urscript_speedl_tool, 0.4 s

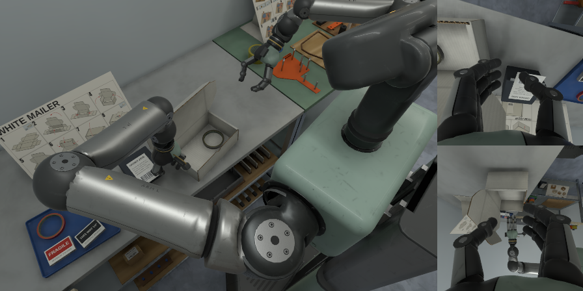R 102 740 773, -54 69 -47, 74 14 -65, 46, tips 0 -33 145, 23 31 147, 0 31 146, -23 31 147. L -187 840 475, -11 99 7, -66 -2 -75, 31, tips 0 25 145, 23 -24 146, 0 -23 147, -23 -24 146. Base. Camera 961, -1 83 56, 100 2 0

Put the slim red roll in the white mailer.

speedl(in_tool([-0.001, 0.000, 0.001, 0.00, 0.00, 0.00]), a=5) # right
rq_move(163) # right
set_thumb([0.000, 0.000, 0.000]) # right
set_index([0.000, 0.000, 0.000]) # right
set_middle([0.000, 0.000, 0.000]) # right
set_ring([0.000, 0.000, 0.000]) # right
speedl(in_tool([-0.112, 0.273, 0.044, -0.02, 0.01, -0.28]), a=5) # left
rq_move(193) # left
set_thumb([0.000, 0.000, 0.000]) # left
set_index([0.000, 0.000, 0.000]) # left
set_middle([0.000, 0.000, 0.000]) # left
set_ring([0.000, 0.000, 0.000]) # left
set_base([0.000, 0.000, 0.000])
